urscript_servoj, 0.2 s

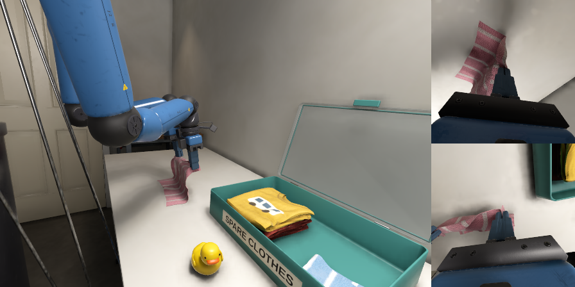R joints -41 10 92 -7 -95 -137, 430 59 914, 16 -1 -99, -4 -100 1, 3. L joints 5 -6 110 6 -95 -76, 431 223 915, 16 -10 -98, 94 32 13, 2. Torso joints 793. Base. Camera 120 -599 1169, 50 83 -22, 86 -50 6
servoj([-0.7233, 0.1764, 1.5973, -0.1171, -1.6584, -2.3996]) # right
rq_move(248) # right
servoj([0.0897, -0.1069, 1.9241, 0.1103, -1.6597, -1.3244]) # left
rq_move(251) # left
set_torso([0.793])
set_base([0.000, 0.000, 0.0000])

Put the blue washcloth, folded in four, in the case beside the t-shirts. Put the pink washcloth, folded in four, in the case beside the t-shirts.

servoj([-0.6873, 0.2277, 1.4743, -0.0991, -1.6073, -2.4275]) # right
rq_move(246) # right
servoj([0.0855, -0.0477, 1.8090, 0.1036, -1.6293, -1.3249]) # left
rq_move(247) # left
set_base([0.000, 0.000, -0.0002])
